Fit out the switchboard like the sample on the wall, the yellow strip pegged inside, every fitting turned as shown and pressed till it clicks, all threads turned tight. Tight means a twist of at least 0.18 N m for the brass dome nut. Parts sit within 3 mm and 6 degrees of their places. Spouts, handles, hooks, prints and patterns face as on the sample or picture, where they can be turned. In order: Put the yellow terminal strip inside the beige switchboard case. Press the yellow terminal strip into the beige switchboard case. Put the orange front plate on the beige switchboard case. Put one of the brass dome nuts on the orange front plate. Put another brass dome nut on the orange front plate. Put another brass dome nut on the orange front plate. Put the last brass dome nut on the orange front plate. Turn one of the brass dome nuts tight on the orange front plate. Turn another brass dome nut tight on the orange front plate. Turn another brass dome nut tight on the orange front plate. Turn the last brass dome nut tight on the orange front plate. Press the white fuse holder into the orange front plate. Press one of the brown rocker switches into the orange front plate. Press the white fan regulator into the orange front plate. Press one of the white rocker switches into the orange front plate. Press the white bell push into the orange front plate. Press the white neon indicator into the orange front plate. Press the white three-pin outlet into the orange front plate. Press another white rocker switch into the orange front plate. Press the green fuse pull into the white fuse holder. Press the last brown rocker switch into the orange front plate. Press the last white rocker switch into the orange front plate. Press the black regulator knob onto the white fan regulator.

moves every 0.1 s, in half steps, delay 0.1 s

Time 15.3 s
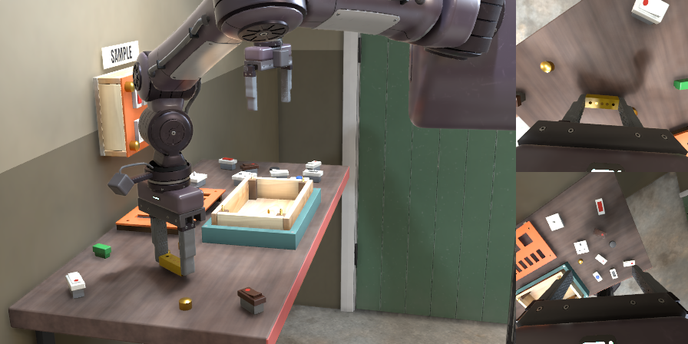C516 R505564607500600500563500578110e570485639 L465602483500600500434500575058e501500426

L548434575500536500500
L558444586500542500500
L560464591500546500500e477472564
L558480591501546498500
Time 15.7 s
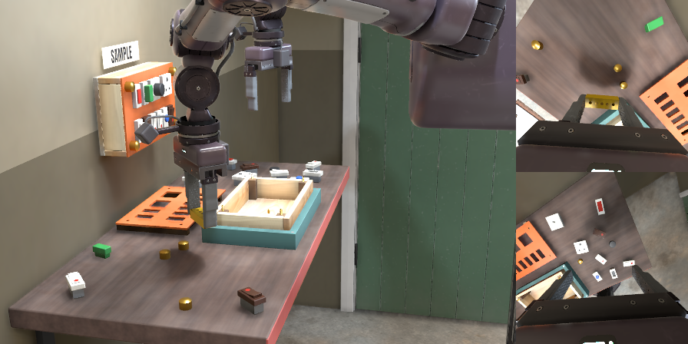C516 R505564607500600500563500578110e570485639 L476589501499600500459499591058e498494433

L560492591501546498500
L560498591500546500500
L558500591502546501500
L557500588502546499500e492494589
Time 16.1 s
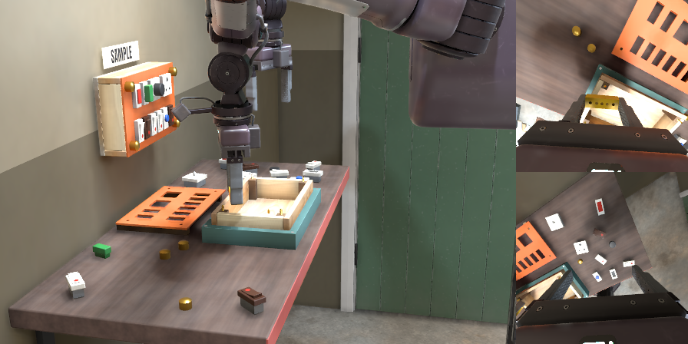C516 R505565607500600500563500578110e570485639 L489588521500600500494500600058e493491450

L550506576501540498500
L542512561500532500500
L529516542502522501500
L518516524502514501500
